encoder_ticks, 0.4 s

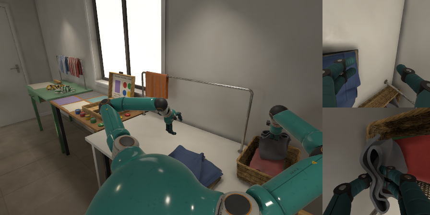R joints 129 63 -85 75 79 -65 -134, 756 -215 208, 64 0 -77, -77 0 -64, 0, tips 0 -9 146, 12 8 147, -12 8 147. L joints 116 99 -63 134 78 -77 -113, 510 267 202, 64 0 -77, 77 -1 64, 79, tips 0 49 146, 12 -48 147, -12 -48 146. Torso joints 359. Base. Camera -280 -286 695, 71 61 -36, 65 -76 0
3513,2759,1077,2901,2942,1312,522,0,0,-9,146,12,8,147,-12,8,147,3365,3176,1329,3575,2940,1168,759,79,0,49,146,12,-48,147,-12,-48,146,359,0,0,2048

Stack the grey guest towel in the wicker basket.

3503,2806,1052,3011,2933,1317,583,0,0,25,123,12,-19,131,-12,-20,132,3367,3176,1330,3575,2941,1166,759,80,0,49,146,12,-48,147,-12,-48,146,358,0,0,2048
